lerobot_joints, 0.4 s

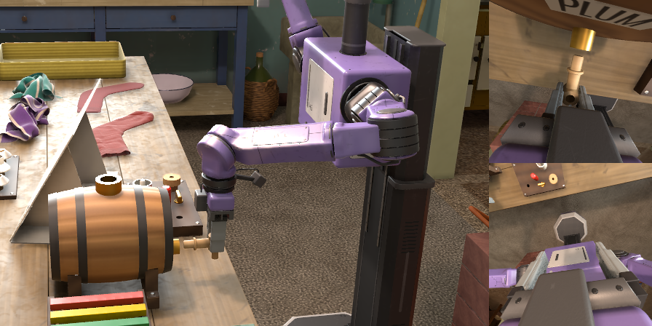R joints 161 20 79 81 96 146 -170, 291 -40 500, 0 0 -100, 0 -100 0, 94. L joints 138 74 35 105 -53 -93 53, 470 408 83, 2 0 -100, 0 -100 0, 29. Torso joints 658. Camera 774 1876 874, -22 -90 -38, -97 22 4
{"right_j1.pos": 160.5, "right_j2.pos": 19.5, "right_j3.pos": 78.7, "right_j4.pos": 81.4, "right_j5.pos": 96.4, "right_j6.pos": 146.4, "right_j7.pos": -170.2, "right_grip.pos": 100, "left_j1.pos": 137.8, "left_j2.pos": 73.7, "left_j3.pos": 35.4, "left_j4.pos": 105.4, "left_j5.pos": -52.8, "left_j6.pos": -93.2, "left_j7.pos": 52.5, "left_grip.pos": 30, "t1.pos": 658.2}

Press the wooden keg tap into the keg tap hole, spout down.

{"right_j1.pos": 160.5, "right_j2.pos": 19.6, "right_j3.pos": 78.7, "right_j4.pos": 81.4, "right_j5.pos": 96.4, "right_j6.pos": 146.3, "right_j7.pos": -170.3, "right_grip.pos": 100, "left_j1.pos": 136.3, "left_j2.pos": 72.2, "left_j3.pos": 35.6, "left_j4.pos": 104.0, "left_j5.pos": -53.0, "left_j6.pos": -91.4, "left_j7.pos": 51.5, "left_grip.pos": 21, "t1.pos": 658.2}
